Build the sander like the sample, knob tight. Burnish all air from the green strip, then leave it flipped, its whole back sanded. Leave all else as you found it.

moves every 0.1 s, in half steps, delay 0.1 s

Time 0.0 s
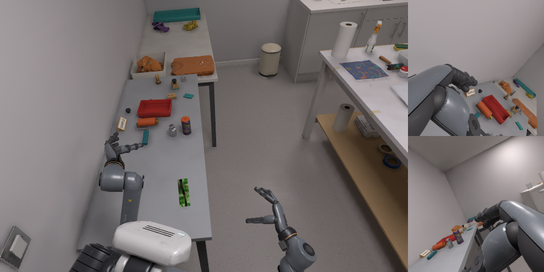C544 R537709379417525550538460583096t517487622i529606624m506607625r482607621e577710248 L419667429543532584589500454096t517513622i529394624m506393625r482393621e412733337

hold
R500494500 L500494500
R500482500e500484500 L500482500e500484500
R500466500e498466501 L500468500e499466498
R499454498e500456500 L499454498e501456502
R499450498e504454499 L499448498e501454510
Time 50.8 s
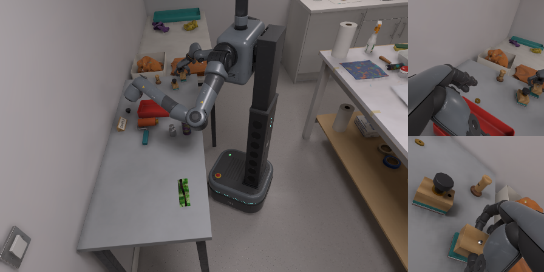C544 R453735662499600504400499510021t517521607i526571609m506545564r486542556e565695677 L413698560550567555574500433096t517513622i529394623m506393625r482393621e484681475

hold
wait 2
R498508501
R498510501
R500500500
hold
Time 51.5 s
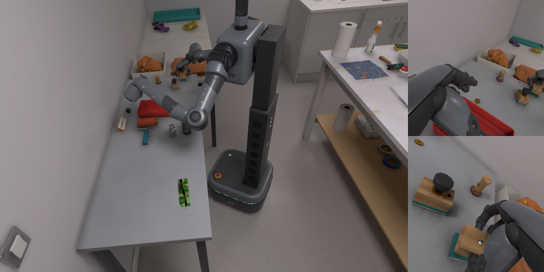C544 R452735662499600504400498510021t517521607i526571609m506545564r486542556e565696677 L413698560550567555574500433096t517513622i529394623m506393625r482393621e484681475

hold
hold
hold
hold
hold
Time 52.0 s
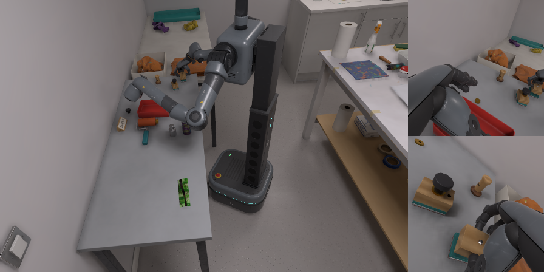C544 R452735662499600504400499510021t517521607i526571609m506545564r486542556e565695677 L413698560550567555574500433096t517513622i529394623m506393625r482393621e484681475

R501502502
R501504504
R499504504
R497504503
hold
R496506499
R497504497
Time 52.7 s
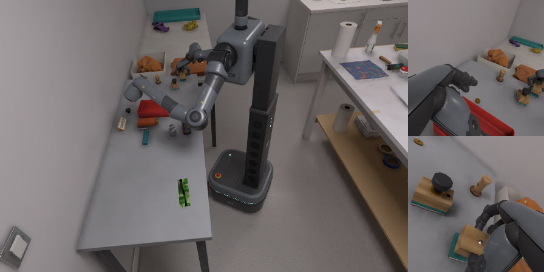C544 R452735662499600504400499510021t517521607i526571609m506545564r486542556e564695677 L413698560550567555574500433096t517513622i529394623m506393625r482393621e484681475

R498504494
hold
R503504495
R505504495
R505504497
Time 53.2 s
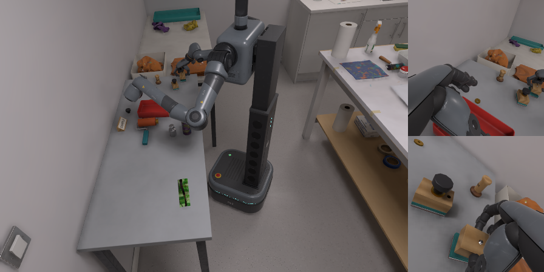C544 R452735661499600504400499510020t516521607i526571609m506545564r486542556e564696677 L413698560550567555574500433096t517513622i529394623m506393625r482393621e484681475

R506504500
R505504503
R503504505
hold
R502504506
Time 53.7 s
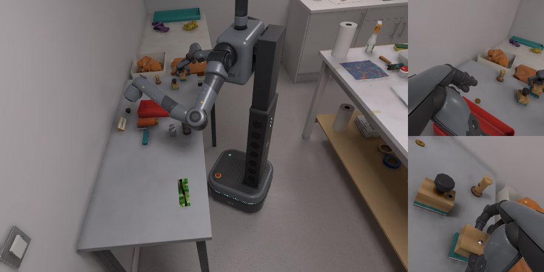C544 R453735661499600504400499510020t517521607i526571609m506545564r486542556e565696677 L413698560550567555574500433096t517513622i529394623m506393625r482393621e484681475

R500506506
R497506505
R498504501
R498504499
hold
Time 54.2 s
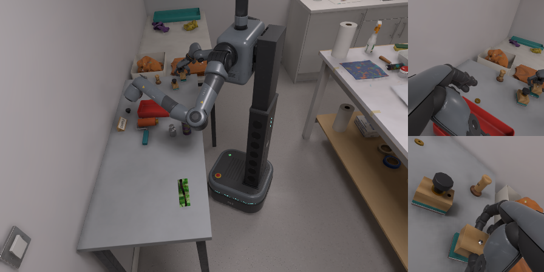C544 R452735662499600504400499510020t517521607i526571609m506545564r486542556e565695677 L413698560550567555574500433096t517513622i529394623m506393625r482393621e484681475

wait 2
R499506498
R499508498
R500512500
R498500501500500500500
R500500500
hold
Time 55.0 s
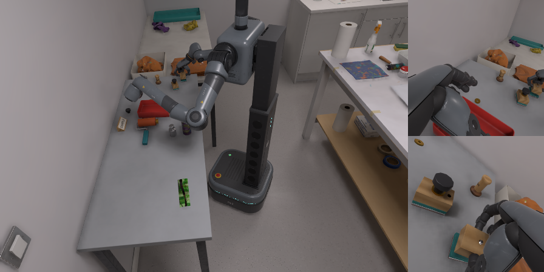C544 R452735662499600504400499510020t517521607i526571609m506545564r486542556e565696677 L413698560550567555574500433096t517513622i529394623m506393625r482393621e484681475

hold
hold
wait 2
R501502502
R501502504
R502504506
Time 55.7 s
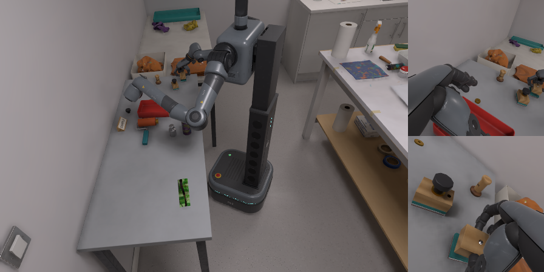C544 R452735662499600504400498510020t517521607i526571609m506545564r486542556e565696677 L413698560550567555574500433096t517513622i529394623m506393625r482393621e484681475

R497504505
R496504501499500498500
R495504497
R495504495
R497504495
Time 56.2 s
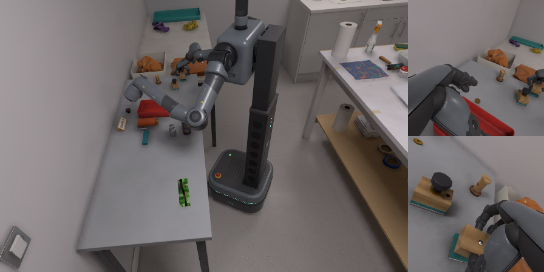C544 R452735662499600504400499510020t517521607i526571609m506545564r486542556e564695677 L413698560550567555574500433096t517513622i529394623m506393625r482393621e484681475

R500504494
R502504493
R504504493
R507504496
R508504498
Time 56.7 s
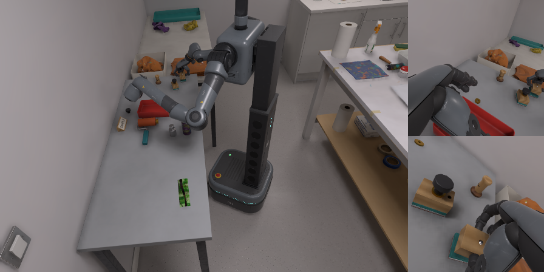C544 R452735661499600504400499510020t516521607i526571609m506545564r486542556e564696676 L413698560550567555574500433096t517513622i529394623m506393625r482393621e484681475

R507504502
R505504505
R504504507
R500504508
R498504509t503512497
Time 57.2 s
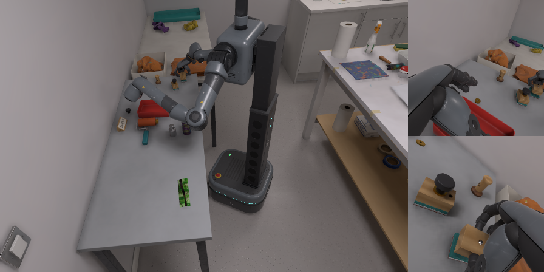C544 R453735661499600504400499510020t517521607i526571609m506545564r486542556e565696677 L413698560550567555574500433096t517513622i529394623m506393625r482393621e484681475

R497504505
R498504499
R497504497
hold
hold
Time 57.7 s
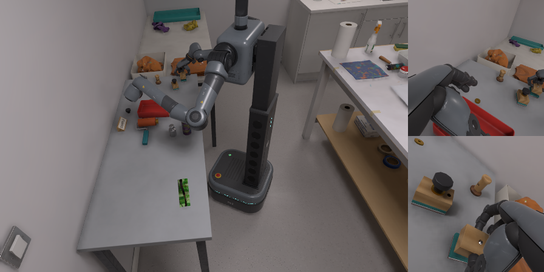C544 R452735662499600504400499510021t517521607i526571609m506545564r486542556e565696677 L413698560550567555574500433096t517513622i529394623m506393625r482393621e484681475

hold
R499506498
R499510498
R499514498
R498500501500500500500
R500500500
hold
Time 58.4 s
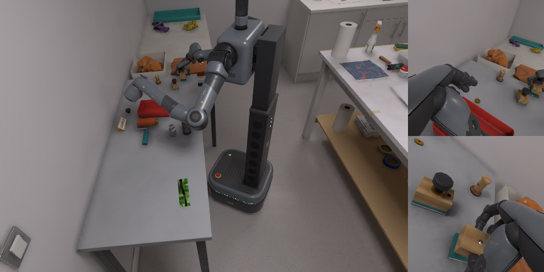C544 R452735662499600504400499510021t517521607i526571609m506545564r486542556e565696677 L413698560550567555574500433096t517513622i529394623m506393625r482393621e484681475

hold
hold
hold
hold
R499500498500496500500
R499498498500494500500
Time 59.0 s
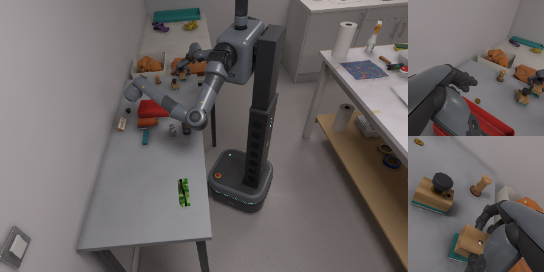C544 R452735662499600504400499509021t517521607i526571609m506545564r486542556e565696677 L413698560550567555574500433096t517513622i529394623m506393625r482393621e484681475

R499498498498492501500
R499498498500490500500
R500498500500488500500
R500498500500486500500
R500502500500490500500
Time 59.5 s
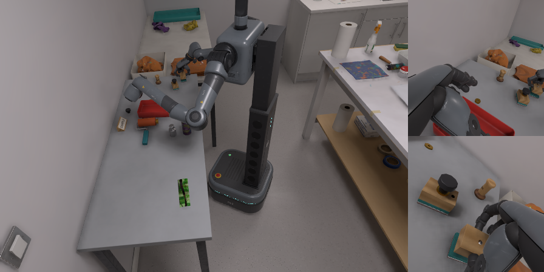C544 R452735661499600503400499500021t517521607i526571609m506545564r486542556e565694679 L413698560550567555574500433096t517513622i529394623m506393625r482393621e484681475

R502504499500492500500
R502508499
R500508500
R499510498
R499510498
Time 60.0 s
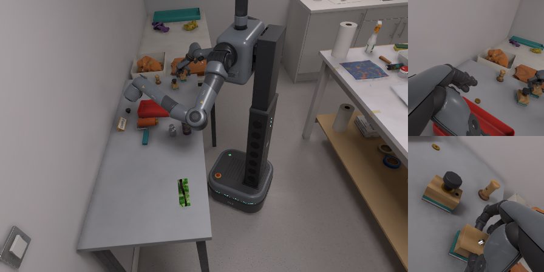C544 R452736662499600503400499495021t517521607i526571609m506545564r486542556e565693680 L413698560550567555574500433096t517513622i529394623m506393625r482393621e484681475

R500512500
R501510502
R500500500
hold
R501500502
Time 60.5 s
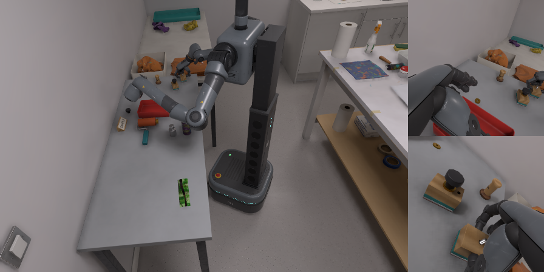C544 R452738661499600503400499495021t517521607i526571609m506545564r486542556e565693679 L413698560550567555574500433096t517513622i529394623m506393625r482393621e484681475

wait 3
R500500500t502511497i499488495
Rt501506499i499494498
Rt500499500i500499500
Ri500501500
Rt500498500i500502500
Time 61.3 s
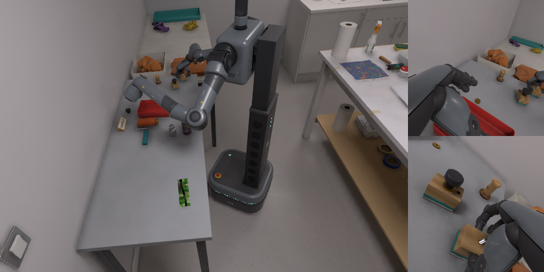C544 R452737661499600503400499495022t517520608i526572609m506545564r486542556e565693679 L413698560550567555574500433096t517513622i529394623m506393625r482393621e484681475

Rt500498500i500502500
Rt500496500i500503500
Rt500496500i500503500
Rt500498500i500503500m500499503r500499502
Rm500499507r500499505
Rm500498507r500499505
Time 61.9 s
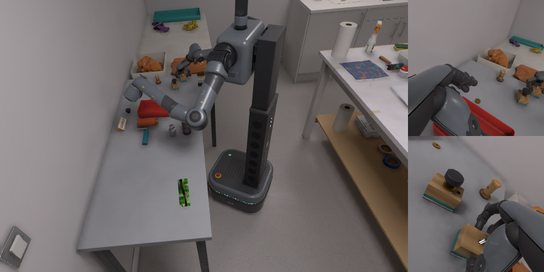C544 R452738661499600503400499495028t517516608i527577609m506544565r487542557e565693679 L413698560550567555574500433096t517513622i529394623m506393625r482393621e484681475

Rm500500506r500499505
Rm500500505r500499505
Rr500499505
hold
Ri500499500
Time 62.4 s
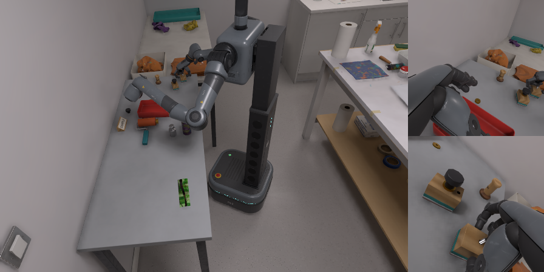C544 R452738661499600503400499495028t517516608i527577609m506543574r487540566e565693679 L413698560550567555574500433096t517513622i529394623m506393625r482393621e484681475

R500494500t501504500i500497500
R502482499t501505500i500495499r500500499
R500464500t501511498i499490497m500500497r500500497
R497446497t501516496i499485494
R482444480t499499500i500500501m500500501r500500501
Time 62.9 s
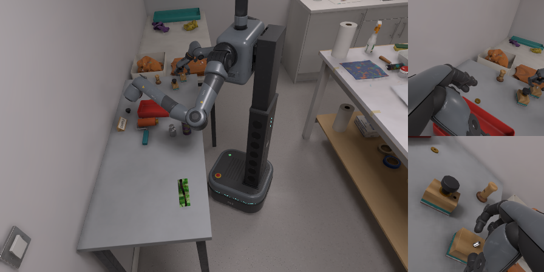C544 R452732661499600503400499495017t518523607i526569607m506543573r487540565e565692680 L413698560550567555574500433096t517513622i529394623m506393625r482393621e484681475

R458450457t499495502
R440462437498500499500
R431472427t500496501r500500501
R428482424i500501500
R430492423498498501500
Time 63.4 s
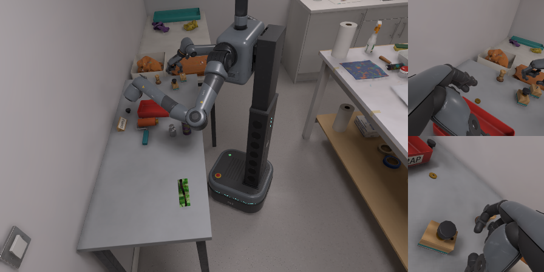C544 R439721647499600502400499495020t517521608i526571609m506543575r487540566e549693678 L413698560550567555574500433096t517513622i529394623m506393625r482393621e484681475

R430496423
R430498423
R430500423500500500500
R430502423
R431508425498498501500
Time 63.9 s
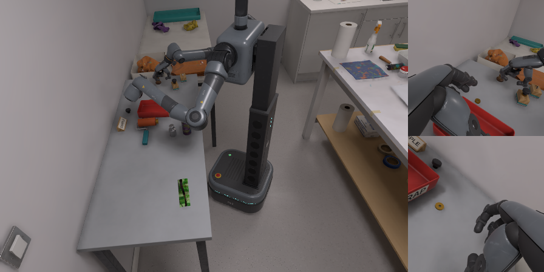C544 R418721624500600502400500495021t517520608i526572609m506543575r487540566e522692663 L413698560550567555574500433096t517513622i529394623m506393625r482393621e484681475

R431518425e433476449
R436526428498500501500e436464459
R443528439498500501500e446466458
R457524455e463478460
R473518470
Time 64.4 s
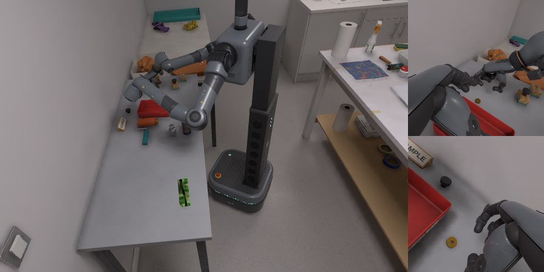C544 R403726608501600501400501494021t517520608i526572609m506543575r487540566e508685652 L413698560550567555574500433096t517513622i529394623m506393625r482393621e484681475

R486510485
hold
hold
hold
R501502502
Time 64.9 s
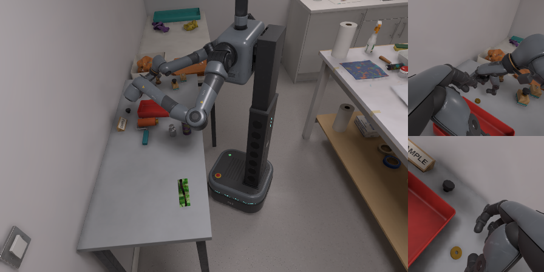C544 R400728605500600500400500494021t517520608i526572609m506543575r487540566e504684647 L413698560550567555574500433096t517513622i529394623m506393625r482393621e484681475

R500508500
R499516498
R500532494498500501500
R500546494
R501554496
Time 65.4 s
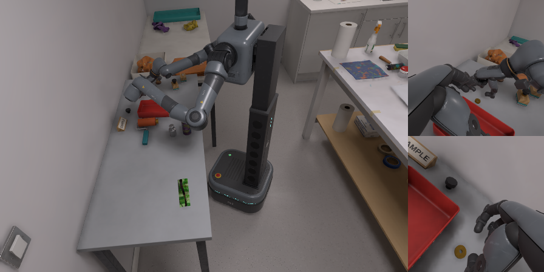C544 R400733604500600500400500494021t517520608i526572609m506543575r487540566e505685646 L413698560550567555574500433096t517513622i529394623m506393625r482393621e484681475

R501552496
R499538498
R500522500
R500510500
hold
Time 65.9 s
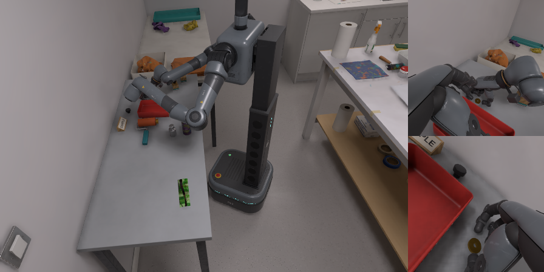C544 R400744604500600499400500494021t517520608i526572609m506543575r487540566e506687643 L413698560550567555574500433096t517513622i529394623m506393625r482393621e484681475

hold
hold
R500504500
R500508500
R500500500
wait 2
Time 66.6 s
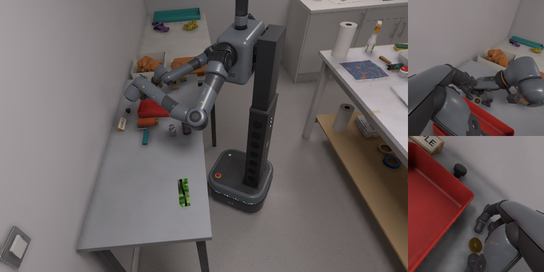C544 R400744604500600499400500494021t517520608i526572609m506543575r487540566e506687642 L413698560550567555574500433096t517513622i529394623m506393625r482393621e484681475

hold
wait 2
Rt500502500i500498500
Rt500505500i500495500
R502502499
Ri500495500
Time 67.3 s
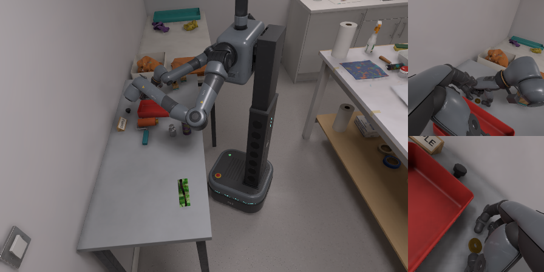C544 R400744604500600500400500494017t517523608i526569609m506543575r487540566e506687642 L413698560550567555574500433096t517513622i529394623m506393625r482393621e484681475

R500504500t500502500i500495500
Rt500502500i499495500
R501506502t500502500i500495500
Rt500503500i500495500
R501504502t500504500i500496500
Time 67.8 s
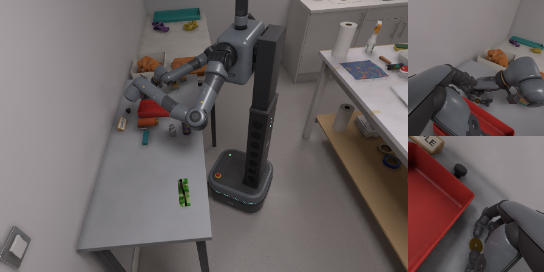C544 R400744604500600499400500494010t517526607i525562609m506543575r487540566e506687642 L413698560550567555574500433096t517513622i529394623m506393625r482393621e484681475

Rt500499500i500500501
Rt501502500i500498499m500500499r500500499
Rt501503499i500497498m500500497r500500497
Rt501504499
Ri500496498m500500497r500500497
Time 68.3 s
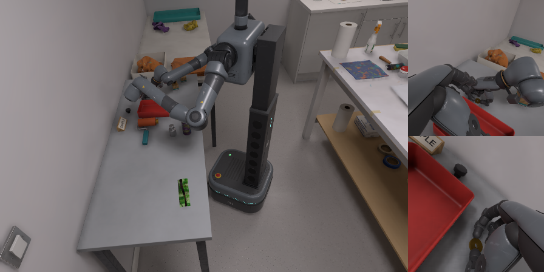C544 R400744604500600499400500494008t517528607i525561609m506543572r487540564e506687642 L413698560550567555574500433096t517513622i529394623m506393625r482393621e484681475

Rt500503499i499495498m500500497r500500497
Rt500504499i499494498m500500497r500500497
hold
R500500500t501505498i500493497m500500497r500500497
R501492502
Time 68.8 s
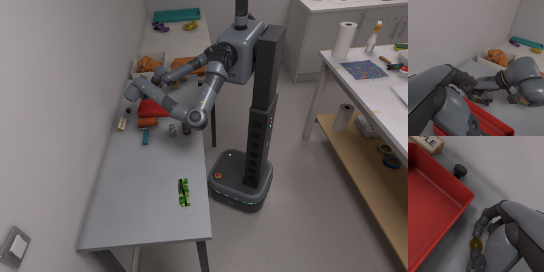C544 R400744604500600499400500494008t517528608i525561609m506544569r487540561e506687642 L413698560550567555574500433096t517513622i529394623m506393625r482393621e484681475

R501482504
R507460513m500500497r500501498
R521438524
R533426541e523496564
R545426552m500501498r500501499e528492577
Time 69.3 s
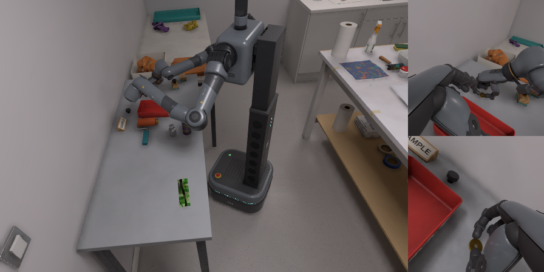C544 R403734607500600500400500494007t517528608i525561609m506544565r487541557e508687647 L413698560550567555574500433096t517513622i529394623m506393625r482393621e484681475

R552434563
R557446570500500500500
R563466576
R566484580
R569494581
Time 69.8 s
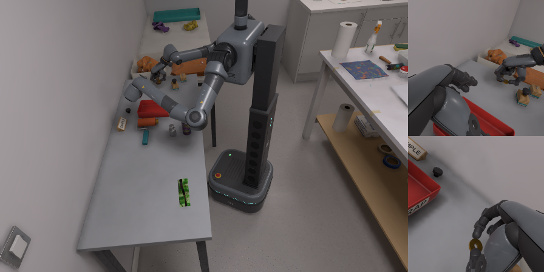C544 R418720625499600500400499494008t517528608i525561609m506545563r487542557e520688667 L413698560550567555574500433096t517513622i529394623m506393625r482393621e484681475

R569498581
R569502581e580492553
R569504583
R567508582
R566514580
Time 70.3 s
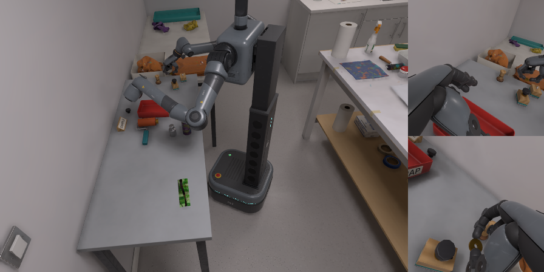C544 R436720647499600500400499494008t517528608i525561609m506545563r487542557e541687681 L413698560550567555574500433096t517513622i529394623m506393625r482393621e484681475

R562518573
R554520563
R539518548
R524512529
R512506513
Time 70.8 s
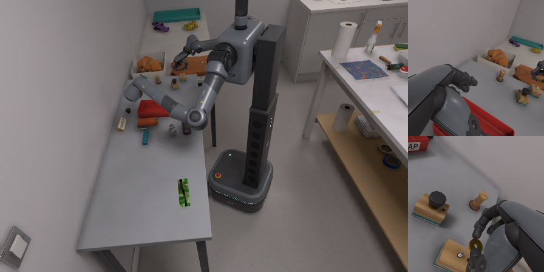C544 R450724663499600499400499494008t517528608i525561609m506545563r487542557e561683688 L413698560550567555574500433096t517513622i529394623m506393625r482393621e484681475

hold
hold
hold
R503506489
R507514480
R508522481
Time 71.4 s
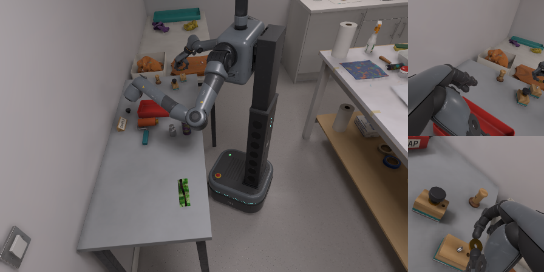C544 R451725664500600500400500494008t517528608i525561609m506545563r487542557e563683688 L413698560550567555574500433096t517513622i529394623m506393625r482393621e484681475

R505524488
R502518493
hold
hold
hold
